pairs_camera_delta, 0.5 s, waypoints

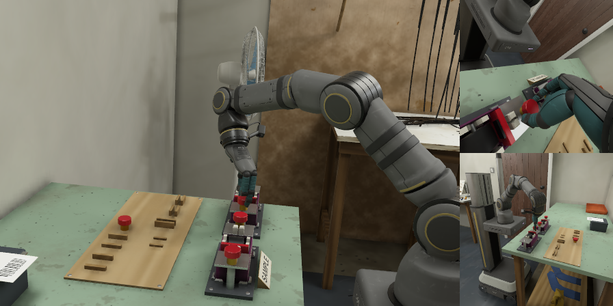R 31 98 1039, -6 95 30, 28 30 -91, 16, tips 13 20 105, 13 59 105, 6 36 62. Base. Camera 485, 6 -95 -30

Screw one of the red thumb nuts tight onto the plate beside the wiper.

position x=+0 y=-1 z=+0 rotation rx=-2.1 ry=+37.8 rz=+11.9 grip=-16 thumb thumb_x=+2 thumb_y=+17 thumb_z=-5 index index_x=+2 index_y=-16 index_z=-4 middle middle_x=+0 middle_y=+0 middle_z=-4 | base forward=+0 left=+0 turn_left=+0.0
